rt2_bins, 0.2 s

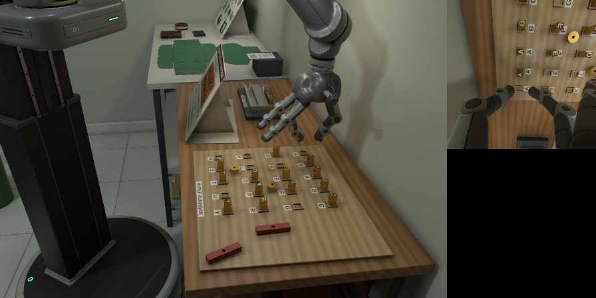R 673 211 913, -2 -1 -100, -84 -54 2, 27, tips 0 -26 176, 30 123 159, 0 24 178, -30 125 157. Base. Camera 842 -622 1372, -38 76 -53, 89 45 0

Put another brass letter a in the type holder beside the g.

0 136 116 117 128 127 128 209 128 128 128 128 128 128 128 128 128 128 128 128 128 128 128
